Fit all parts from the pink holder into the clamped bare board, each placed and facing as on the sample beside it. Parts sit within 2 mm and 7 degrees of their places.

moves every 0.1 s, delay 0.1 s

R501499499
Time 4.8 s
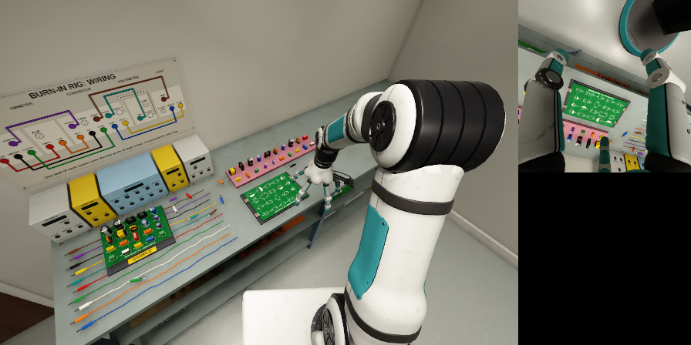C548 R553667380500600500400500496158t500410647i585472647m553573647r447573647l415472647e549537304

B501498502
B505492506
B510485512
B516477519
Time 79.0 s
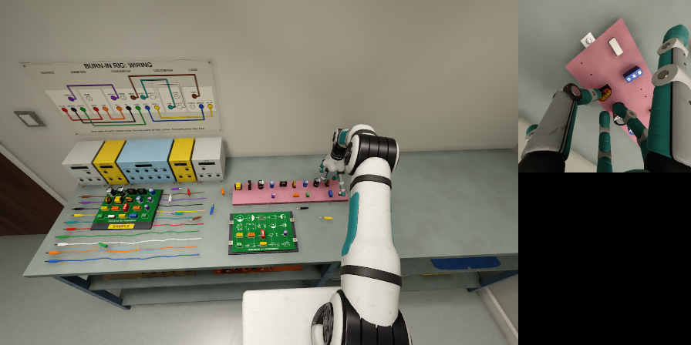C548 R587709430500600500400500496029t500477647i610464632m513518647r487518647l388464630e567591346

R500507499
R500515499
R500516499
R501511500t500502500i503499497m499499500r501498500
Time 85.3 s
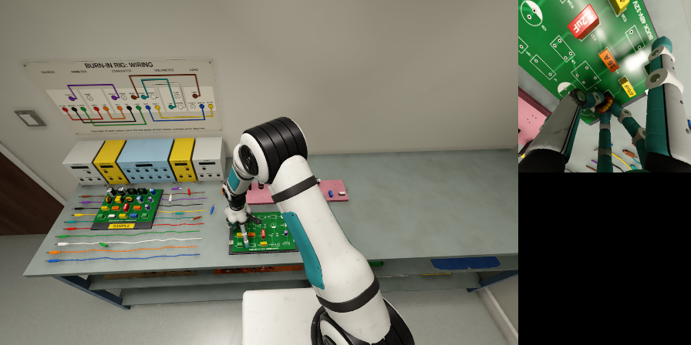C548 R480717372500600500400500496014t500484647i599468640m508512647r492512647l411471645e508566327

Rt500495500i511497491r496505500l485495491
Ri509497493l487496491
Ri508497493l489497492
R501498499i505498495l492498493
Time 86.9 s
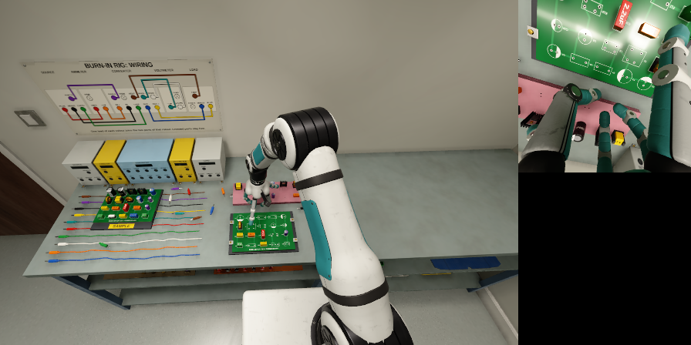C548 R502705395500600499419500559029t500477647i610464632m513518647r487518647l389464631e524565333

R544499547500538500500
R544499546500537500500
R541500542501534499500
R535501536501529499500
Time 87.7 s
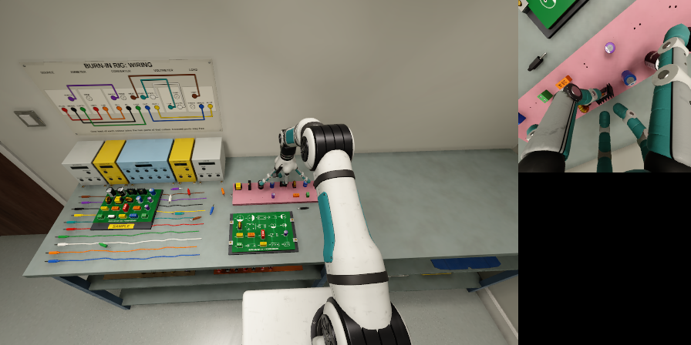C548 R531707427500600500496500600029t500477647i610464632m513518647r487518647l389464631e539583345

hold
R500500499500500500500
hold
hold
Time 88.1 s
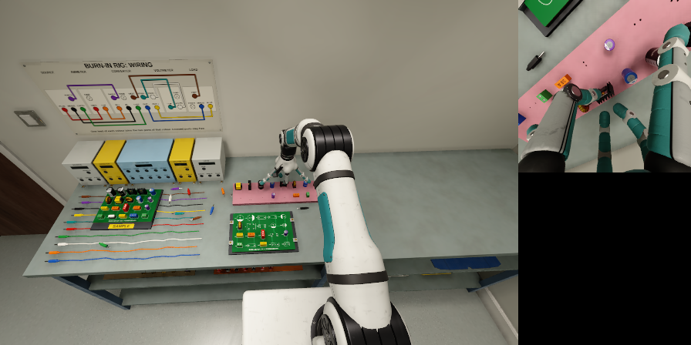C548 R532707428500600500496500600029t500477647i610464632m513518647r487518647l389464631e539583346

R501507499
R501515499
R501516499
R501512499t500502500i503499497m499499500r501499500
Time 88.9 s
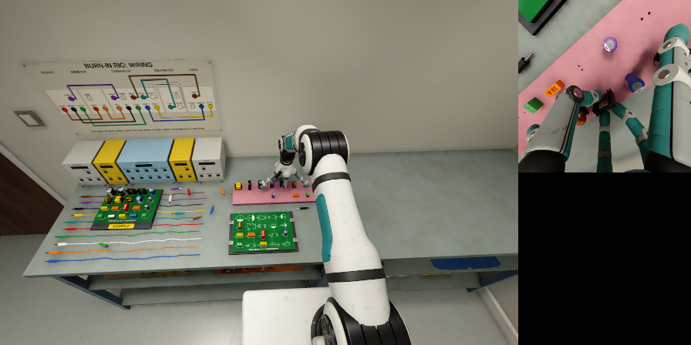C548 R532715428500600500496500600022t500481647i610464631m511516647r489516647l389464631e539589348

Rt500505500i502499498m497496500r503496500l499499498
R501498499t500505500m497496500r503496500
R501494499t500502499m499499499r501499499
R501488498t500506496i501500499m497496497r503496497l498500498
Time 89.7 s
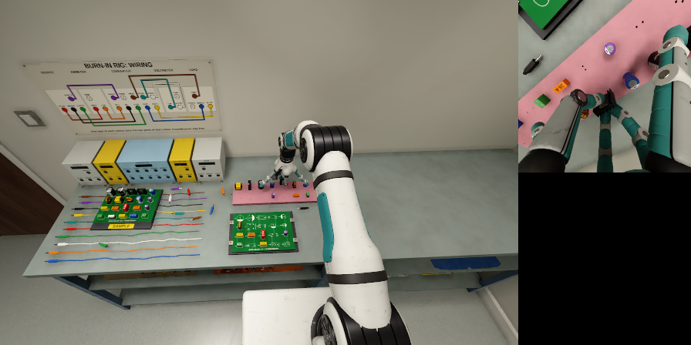C548 R531709425500600500496500600011t500487646i609465633m507512646r493512646l394466635e539583345

R483496448i494502505m497491495
R482498443l504501503
R481499441
R482499444
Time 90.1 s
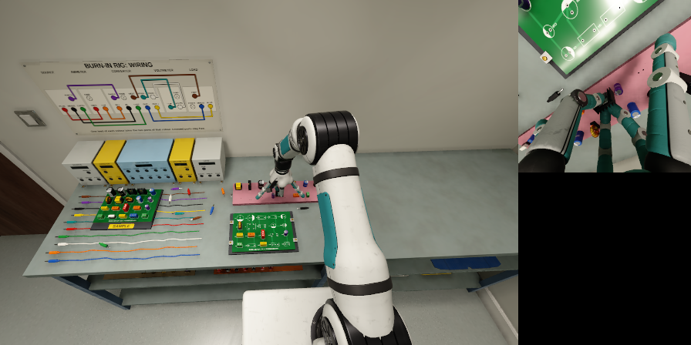C548 R524707405500600501496499600010t500486646i602467639m507511646r493511646l398467639e535568338

R486502455
R491504468i499500500m498491496r501491496
R496507483
R499508494
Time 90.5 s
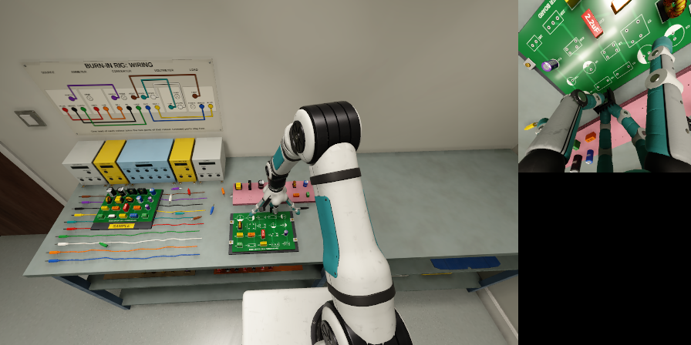C548 R517708386500600501496499600010t500486646i599468640m507511646r493511646l400467640e530560331

R501507498
R501504499i504499497m499490495
R501502499
hold
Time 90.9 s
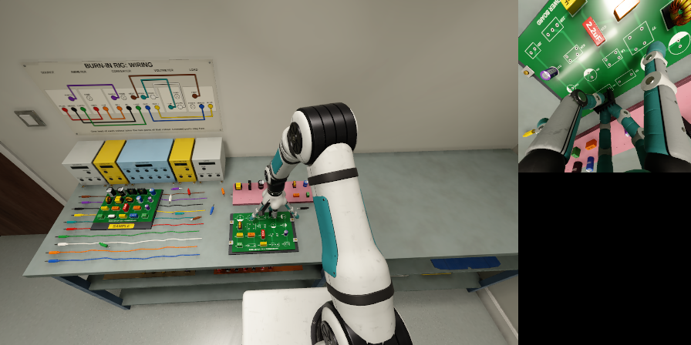C548 R517711384500600500496500600011t500486646i594469643m507511646r493511646l400467640e530562332

hold
Rm500491496r500490496
hold
R501498499500499501500
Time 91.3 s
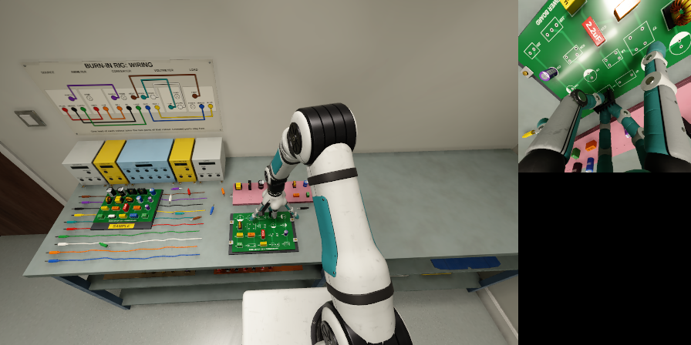C548 R517712384500600500496500600010t500486647i594469643m507511646r493511646l400467640e530562332

R501498499499499502500
R501500499
R501503499500500501500
R501504499m501490496r499490496
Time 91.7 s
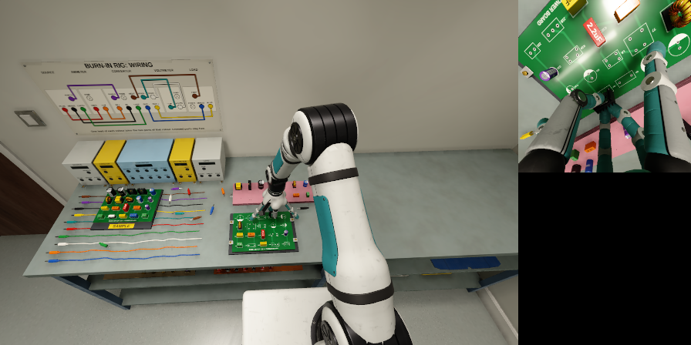C548 R517712384498600499495501600010t500486647i594469643m507511646r493511646l400467640e530562333

R501503499
R501502500
R501502499
hold
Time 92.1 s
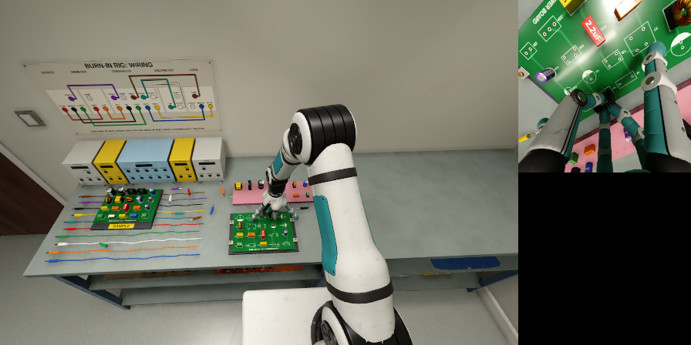C548 R517714384498600499495501600010t500486647i594469643m507510646r493510646l400467640e530563334

hold
Rt500507496i503499498m501495498r499495498
R501501499t500499500i501500500m500499500r500499500
Rm500501500r500501500
Rm501501500r499501500
Rt500500499m501501500r499501500
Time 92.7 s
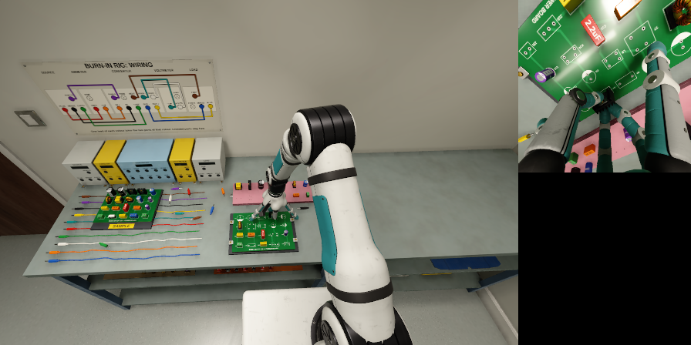C548 R517714384498600499495501600013t500484647i595469644m507511646r493511646l400467640e530563334

Rt500499500m501501500r499501500l499500499
Rt500495500i504499497m504504500r496504500l497499498
Rt500492500i510497493m506507500r494507500l495498496
Rt500494499i513496491m505506500r495506500l489497491
Rt500498500i513496490l491497493
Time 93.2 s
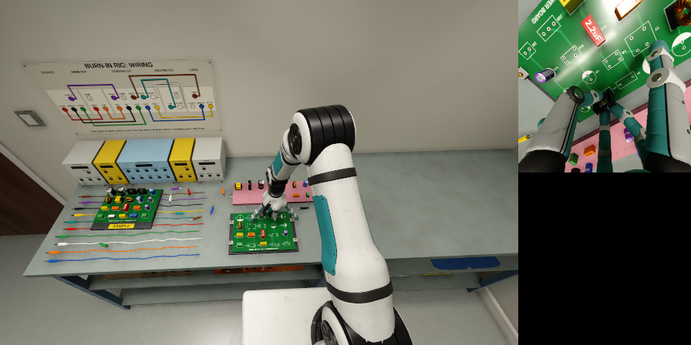C548 R517714384498600499495501600022t500480647i598468641m510515646r490515646l399467639e530564334

Ri507497494m501501501r499501501
hold
R501496499i504499496l496499496
R501491499l496499496
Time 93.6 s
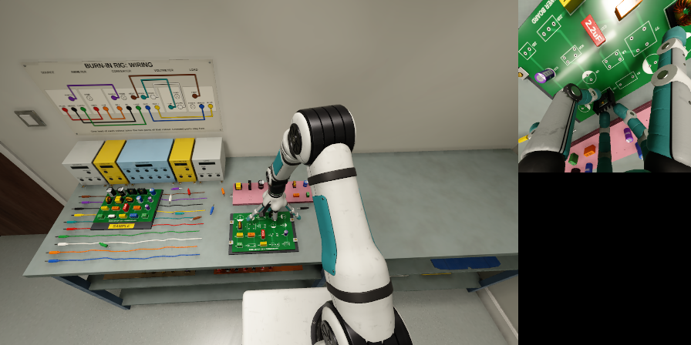C548 R517714384498600499495501600029t500477647i609465633m513519647r487519647l391464633e530564334

R503485501i504499496
R506480504i502499498
R515481512500500499500t500502499i504498496m499498499r501498499
R527488524t500506498i502499498m497496498r503496498l503501502
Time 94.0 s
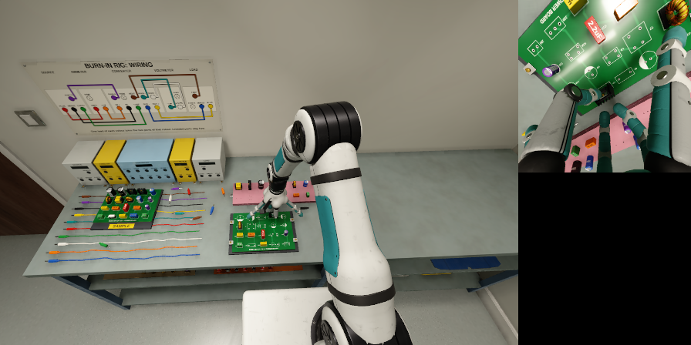C548 R518708385498600499495500600029t500478647i609465633m513518647r487518647l388463629e532560331

R537494535t500502499i504499496m499498499r501498499l499500500
R544498541501501499500t500504498i502500498m498497498r502497498l502501502
R545502541t500498501i504499496m501501501r499501501l498499499
R541506537
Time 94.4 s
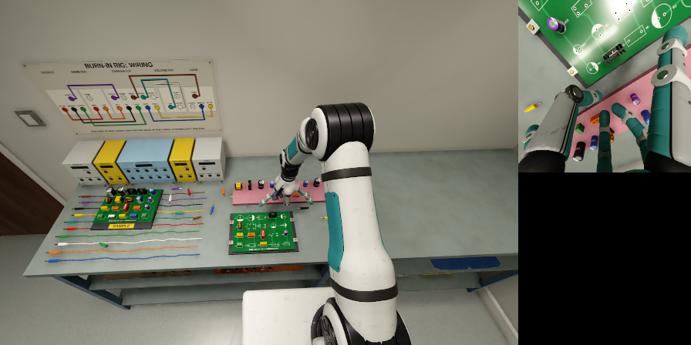C548 R532705399499600500496500600022t500481645i609465633m512516645r489516645l388464630e539563335

R531510528i504498496
R519512517
R509511507
R503508502i504499496
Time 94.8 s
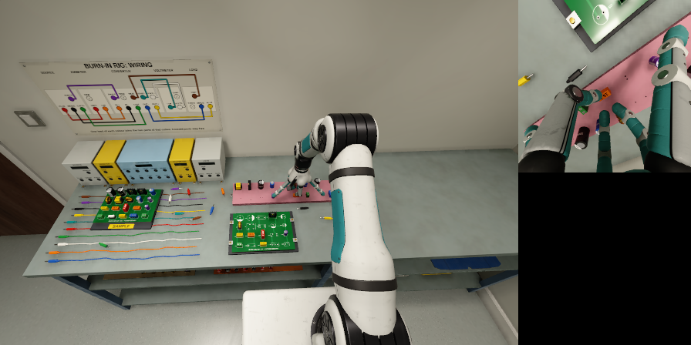C548 R546710412500600500496500600025t500480646i610464632m512516646r488516646l387463629e546573341

R501504499
R500501499
hold
hold
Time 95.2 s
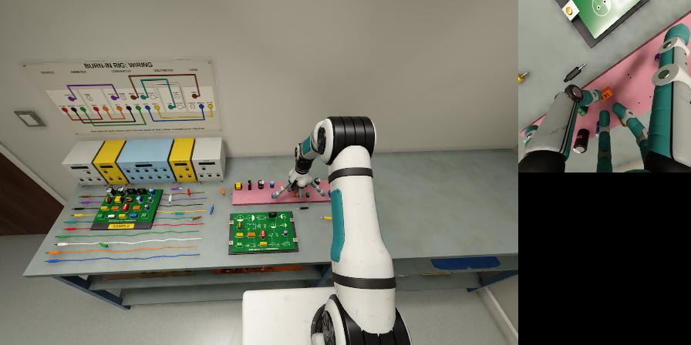C548 R547712413500600500496500600025t500479646i610464631m512517646r488517646l387463629e547575342

hold
R501505499
R501511499
R500513499
R500511499t500501500i502499498m499499500r501499500
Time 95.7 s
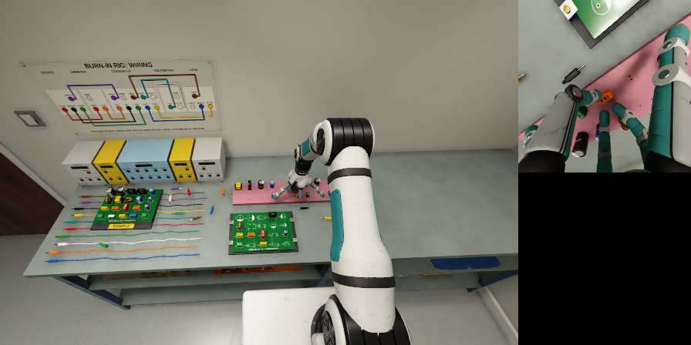C548 R547715413500600500496500600025t500479646i611464631m512517646r488517646l387463629e547577343

R501508498t500505500m497496500r503496500
R501505498
Rt500505500m497496500r503496500
Rt500505500m497496500r503496500
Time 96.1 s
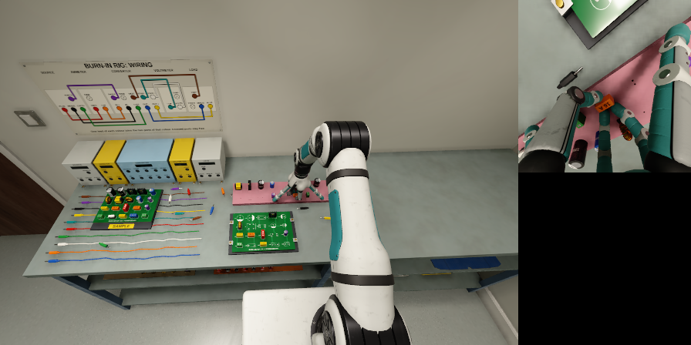C548 R546719412500600500496500600019t500483647i611464631m511514647r490514647l387463629e547579345

Rt500505500m497496500r503496500
R501498499t500500499m497496500r502497500
R501493499t500504497m497497497r502497497l501501501
R500486499500499500500t500509495i499501501m495494495r505493495l504501503
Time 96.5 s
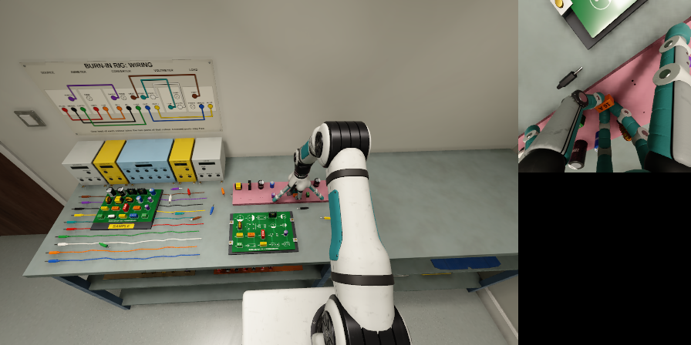C548 R546719412500600500496500600013t500485648i611464631m509512648r491512648l387463629e547579345

R499480497500496500500t500514492i495502504m494492493r506492493l506502505
R498477494500491500500t500512493i493502506m495492495r505492495l506502505
R494480487500478500500i493502505m496491495l506502505
R489488479500465500500t500511494i496501503l506502505
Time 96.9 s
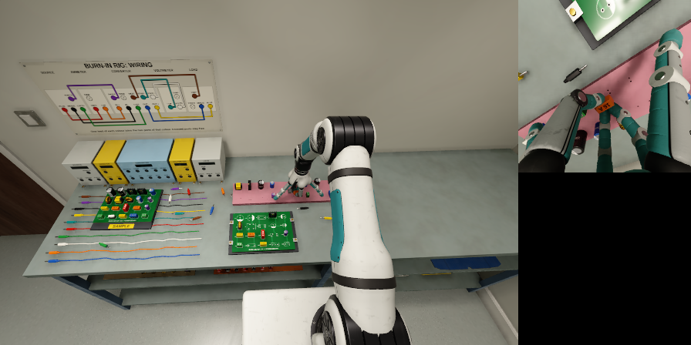C548 R546711411500600500489500599010t500487646i605466636m507511646r493511646l392465633e546574342

R486494474500455500500i497501502l506502504
R485498471499450500500i496502503r504491495l506502504
R484499470499448500500i496501502l506502504
R484499470500448500500i497501502l506502504
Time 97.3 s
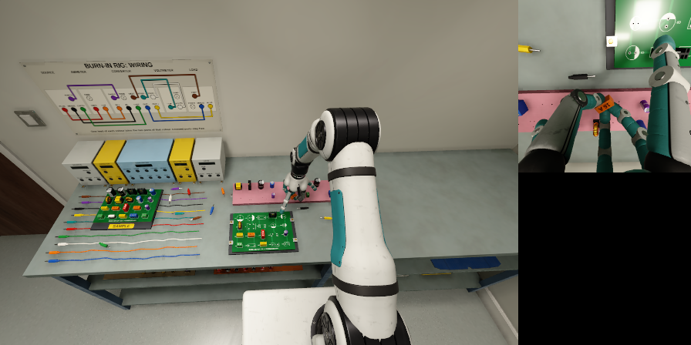C548 R540708401500600500432500574010t500487646i600467639m507511646r493511646l400467639e543566337

R484499469500448500500i498501501l507502504
R484499469500448500500i496501502l506502503
R485499470500448501500
R485499470499448501500l504502502
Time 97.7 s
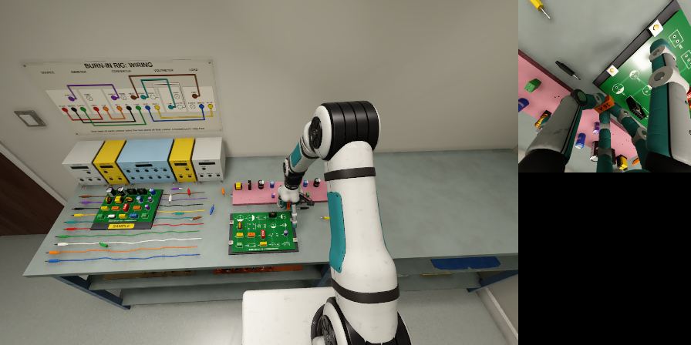C548 R532708388500600500400500504010t500487646i596469642m507511646r493511646l407469643e539560332

R485500470499447500500i497501502
R484499470500447500500i497501502m497490494r503491495
R484499469500448500500
R485500470500449501500i499500500m497490495
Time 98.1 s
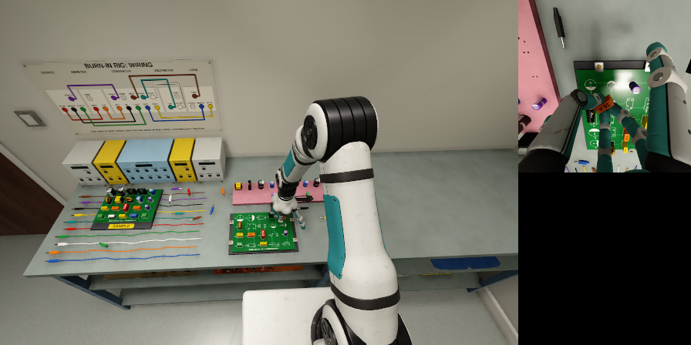C548 R525708375500600500428500431010t500487646i593470644m507511646r493511646l410471645e534556328

R486505473500452501500
R488509477500459500500
R493511484500473500500t500512493i499501500m497491495
R497512491500486501500
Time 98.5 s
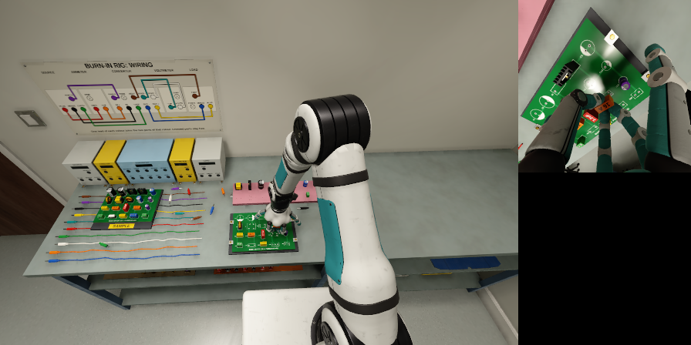C548 R519711364500600500490500400010t500486646i591470644m507510646r493510646l410471645e529554326

R500510496500494501500
R501506498
R500502500
hold
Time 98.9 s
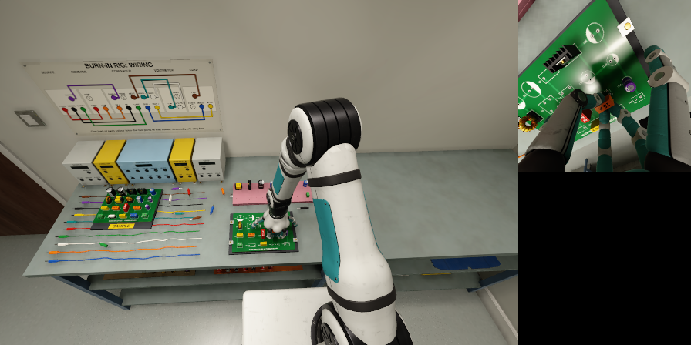C548 R518715362500600500504500400010t500486646i590471645m507510646r492510646l410471645e528557328

R501500499
hold
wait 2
R501502499i499500501m498490495r502491496
R501505499
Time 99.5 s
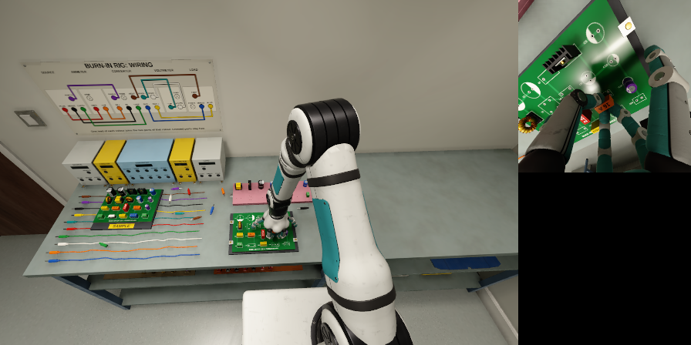C548 R518716362500600500504500400010t500486646i590471645m507510646r493510646l410471645e528557328

R501506499
R501505499
R501505499
R501504499
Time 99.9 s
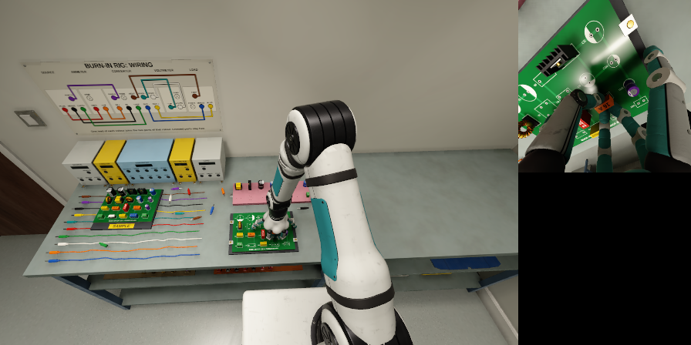C548 R518718362500600500504500400010t500486646i589471645m508510646r492510646l410471645e528559330

hold
hold
Rt500509495m499493496r501493496
Rt500503499m500497499r500498499
Rt500499500m500501500r500501500
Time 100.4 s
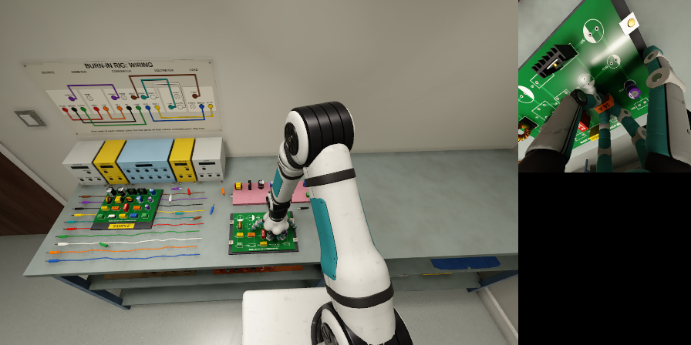C548 R518719362500600500504500400010t500487646i589471646m508510646r492510646l410471645e527560330

hold
Rt500499500m501500500r499500500
Rt500499500m501500500r499500500
Rt500497500m503502500r497502500
Rt500493500i508497496m505505500r495505500l492497496
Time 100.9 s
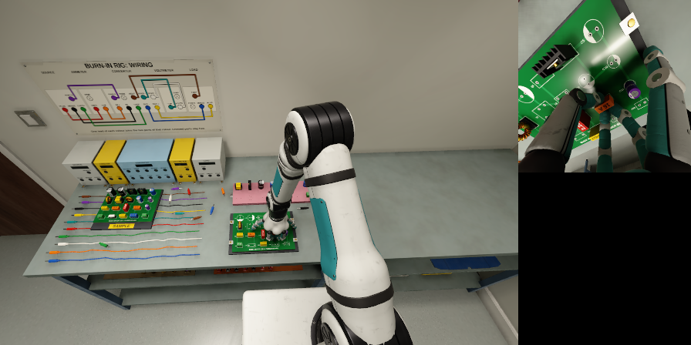C548 R518719362500600500504500400013t500485646i589471646m508512646r492512646l410471645e527560330

Rt500492500i513496492m506506500r494506500l485495491
Rt500493500i516495489r496505500l482494488
Rt500495501i515495489m501502501r499502501
R501493499t500498501i513496490l489496491
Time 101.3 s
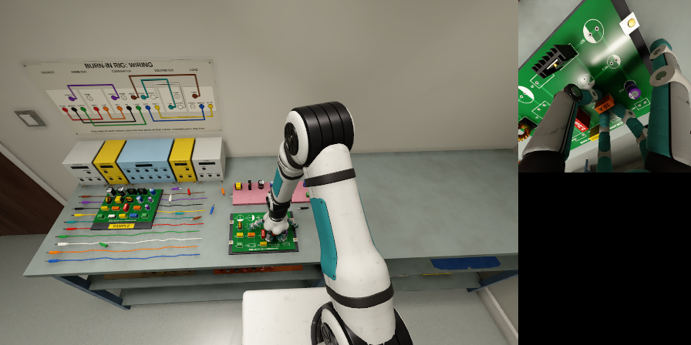C548 R518719362500600500504500400026t500478646i599468640m513516646r487517646l398467638e527560330

R501487500500501500500t500501500m499499500r501499500
R504481503500504500500t500508497i501500500m496496497r504495497l499500500
R509478508500508500500t500512495i494502505m494492495r506492495l506502505
R520482522500520500500t500501501i501499499m500501501r500501501l499500499
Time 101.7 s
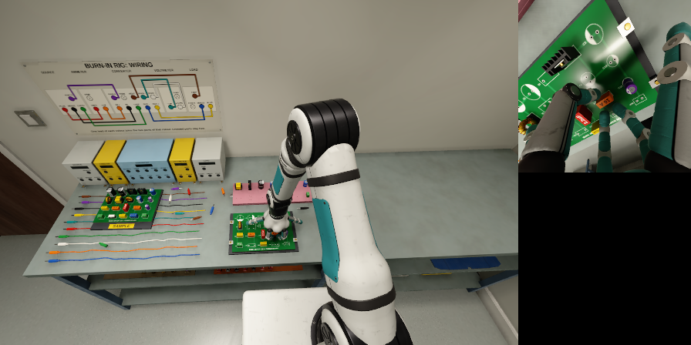C548 R518715362500600500501500400025t500478646i612464630m512516646r488516646l388464630e529556327

R531489536500532500500t500498501i502499498m500500501r500500501l498499498
R539495545500540500500t500494503i505498496m503505503r497505503l495498496
R543498550500544500500
R545499552500546499500r498502501
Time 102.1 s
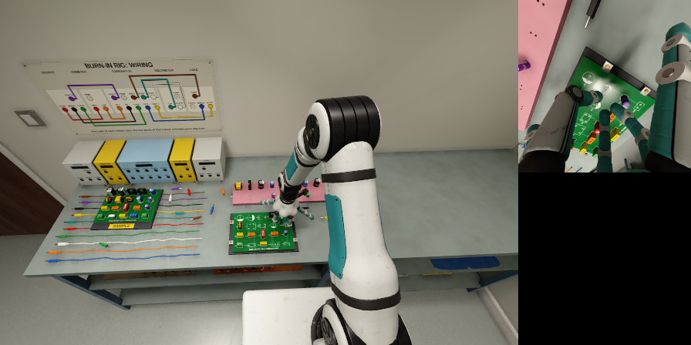C548 R530709377499600500459500409021t500481645i612464630m510514646r490515646l388464630e537557329

R545499552500546499500
R544499551500546500500
R541499548501544500500
R533500538501535499500
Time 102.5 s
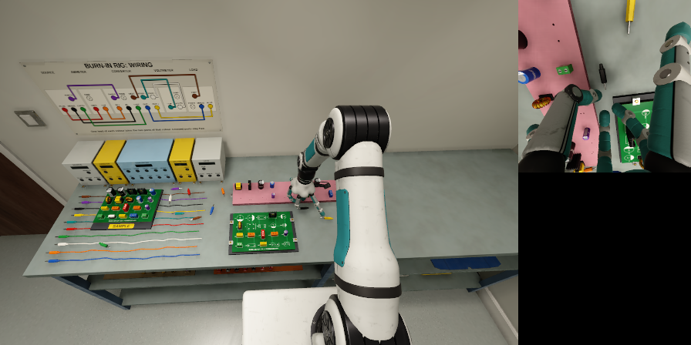C548 R549709400499600499410499457025t500479646i611464631m512517647r488516647l389464631e548566337

R524501527501524499500
R513502514501513500500
R504503505501505500500
R500503500
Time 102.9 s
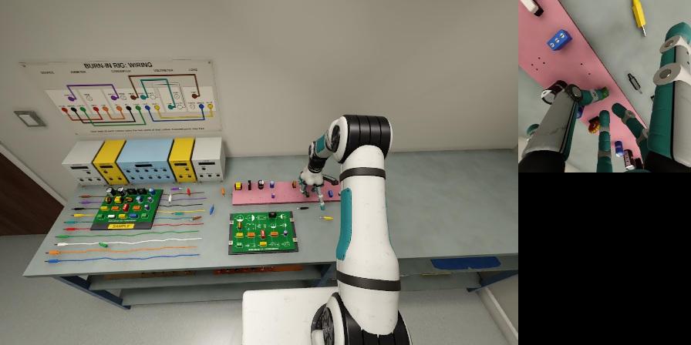C548 R560710412499600500400499495025t500479646i611464631m512517647r488516647l389464631e554574341

hold
R500500499
R500500499500500500500
hold
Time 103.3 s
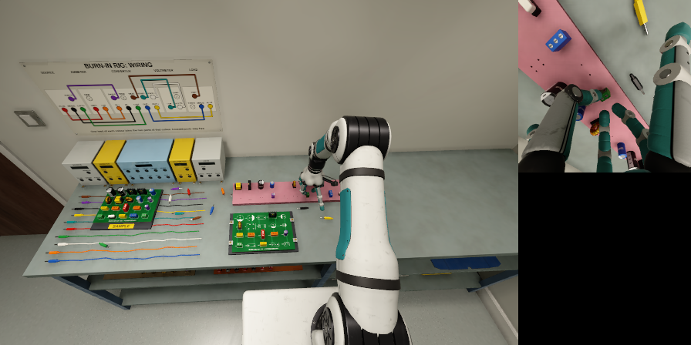C548 R560711413500600500400500496025t500479646i611464631m512517647r488516647l389464631e554575342

hold
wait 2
R501507499
R501515499
R500516499
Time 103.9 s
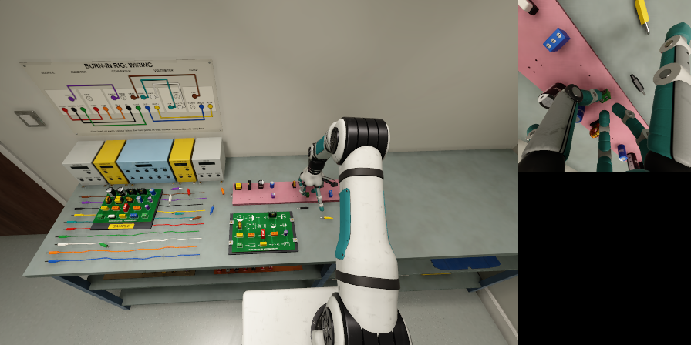C548 R560714413500600500400500496025t500479646i611464631m512517647r488516647l389464631e554576343

R500511499t500501500m499498500r501499500
R500507499t500504500m498496500r503496500
R501504499m497496500
Rt500504500m497496500r503496500
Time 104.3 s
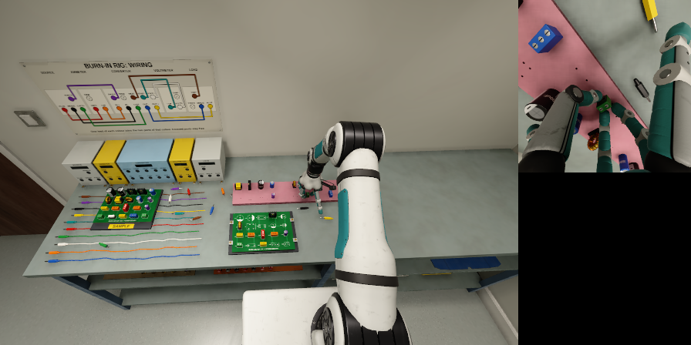C548 R560719413500600500400500496021t500481646i611464631m511515647r489515647l389464631e554580344

R501500499t500504500m497496500r503496500
Rt500504500m497496500r503496500
R500498499t500504501m497495500r503495500
R500493499t500502499m498497498r502497498
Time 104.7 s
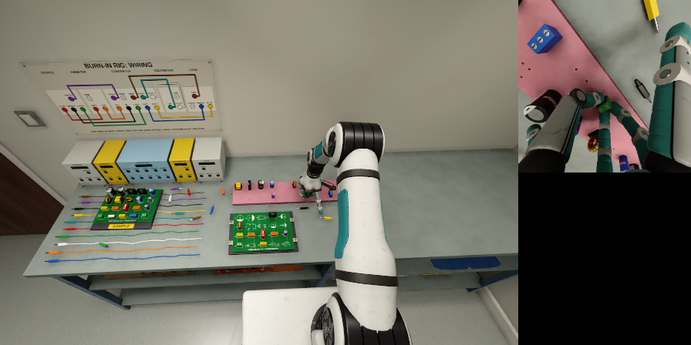C548 R560719413500600500400500496013t500485647i611464631m508512647r492511648l389464631e554580345

R500487498t500507495i499500501m496494495r504494495l501500501
R499480495500503500500t500512492i496502504m494492493r506492493l504502504
R496476489500508500500t500512492i493503506l507502506
R489480475500518500500t500512493i492503506m495492495r506492495l508503506
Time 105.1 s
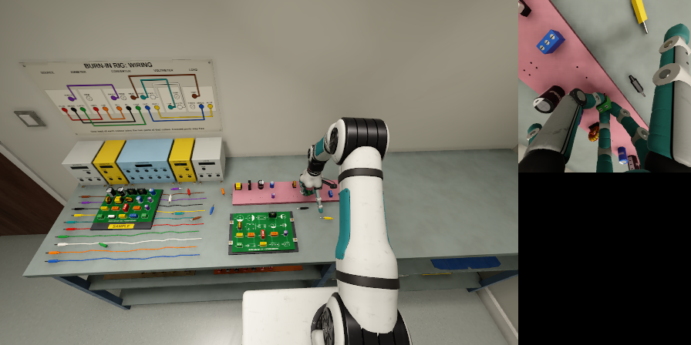C548 R559713411500600500400500499010t500486646i609464633m507510646r493510646l391464633e553576343

R481488461500528500500i493502505l507502505
R476494450499536500500t500511494i494502504l505502504
R474498445499540500500i493502504l506502504
R473499443500542500500
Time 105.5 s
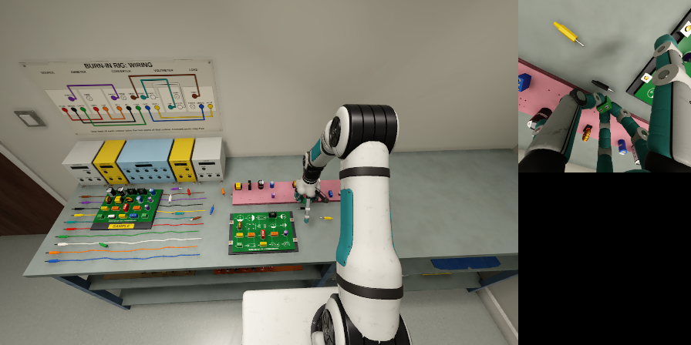C548 R551708394500600500410500543010t500486646i601467639m507510646r493510646l398467639e549564336

R473499443500542501500i493502504r505491495l503501502
R474500443500542501500i493502504l503501502
R474501444499542500500
R476505448499539500500
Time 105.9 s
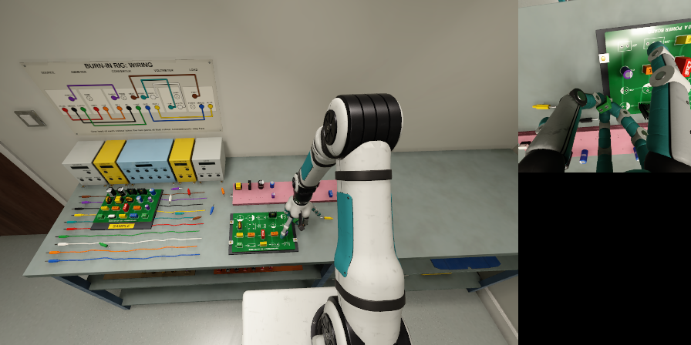C548 R539708369500600501453500588010t500486646i593470643m507510646r493510647l403469642e543554327

R480509455499533501500i497501501r505491494l501500500
R487511470500523501500
R494512484500512501500
R498510494m496491495l502501501
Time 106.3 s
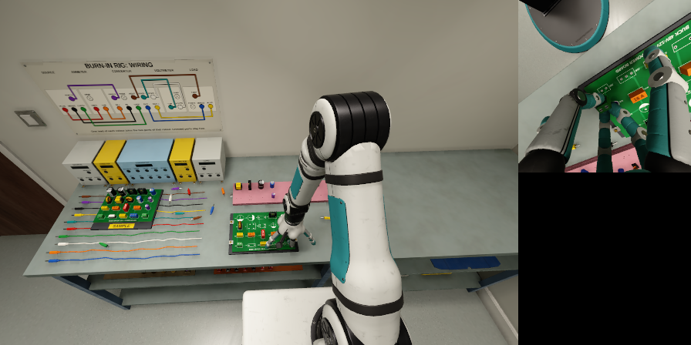C548 R531713353500600501494499600010t500486646i589471645m507510646r493510646l405469643e536552325

R500507498500501500500r504491495l503501502
hold
hold
hold
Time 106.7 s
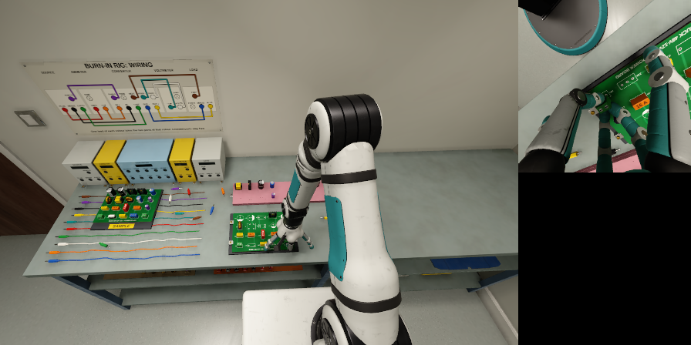C548 R530715352500600500496500600010t500486646i589471645m507510646r493510646l408470644e535554327

R502502499
R502506500
R501506500
R501505499
R501504499
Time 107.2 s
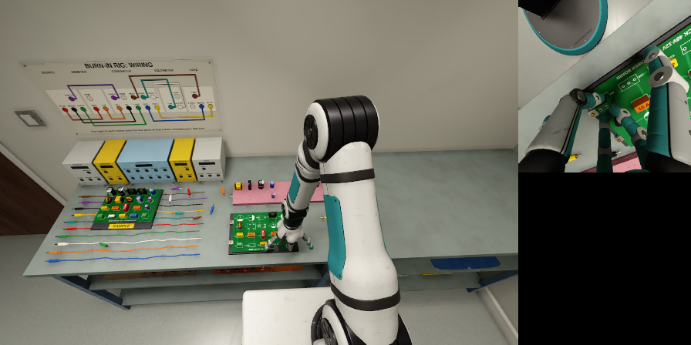C548 R530717352500600500496500600010t500486646i589471645m507510646r493510646l408470644e535556328

R501504500
hold
hold
hold
